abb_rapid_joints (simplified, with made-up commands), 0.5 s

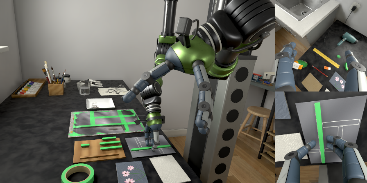R joints -57 -12 84 32 -42 129, 227 81 25, 0 0 -100, 1 -100 0, 26, tips 0 -22 146, 12 21 147, -12 21 147. L joints 61 -15 134 55 -95 65, 376 479 367, 58 40 -71, 57 -82 0, 126, tips 0 75 145, 12 -74 147, -12 -74 147. Torso joints 761. Base. Camera 501 760 486, -26 -92 -29, -96 26 6
T_ROB_R: MoveAbsJ [-57.5,-12.1,84.4,31.9,-41.6,128.7], v10, fine, tool0;
T_ROB_R: g_MoveTo 26.5;
T_ROB_R: Set_thumb [0.0,-22.4,145.5];
T_ROB_R: Set_index [11.5,21.2,146.7];
T_ROB_R: Set_middle [-11.5,21.2,146.7];
T_ROB_L: MoveAbsJ [61.1,-14.8,134.2,55.1,-95.1,64.7], v10, fine, tool0;
T_ROB_L: g_MoveTo 126.1;
T_ROB_L: Set_thumb [0.0,75.2,145.4];
T_ROB_L: Set_index [11.5,-74.1,146.5];
T_ROB_L: Set_middle [-11.5,-74.1,146.5];
Set_torso [760.6];
Set_base [0.0,0.0,0.0];

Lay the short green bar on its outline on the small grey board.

T_ROB_R: MoveAbsJ [-49.8,-11.4,90.2,32.7,-51.0,124.7], v100, fine, tool0;
T_ROB_R: g_MoveTo 21.1;
T_ROB_R: Set_thumb [0.0,-19.3,145.8];
T_ROB_R: Set_index [11.5,18.9,147.0];
T_ROB_R: Set_middle [-11.5,18.9,147.0];
